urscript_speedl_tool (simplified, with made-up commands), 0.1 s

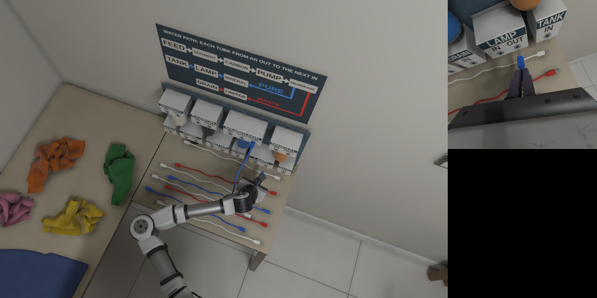R 131 1430 488, 33 72 62, 88 1 -48, 5. Base. Camera 1535, -1 91 40, 100 1 0

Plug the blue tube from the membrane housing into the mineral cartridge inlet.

speedl(in_tool([0.147, 0.043, -0.180, 0.09, 0.06, -0.12]), a=5)
rq_move(255)
set_base([0.000, 0.000, 0.00])
